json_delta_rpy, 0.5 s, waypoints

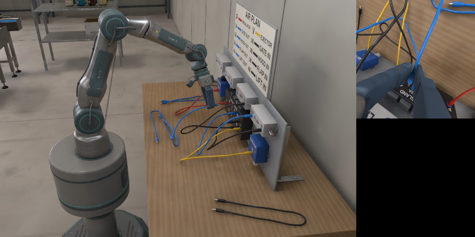R 568 88 970, 27 -26 -93, -17 94 -31, 10. Base. Camera 414 -1222 1663, 0 87 -50, 100 -1 -1

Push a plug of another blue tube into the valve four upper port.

{"arm": {"position": {"x": 56.1, "y": -25.0, "z": -48.8}, "rotation": {"roll": -1.9, "pitch": -1.1, "yaw": -3.4}, "grip": 0.06}}
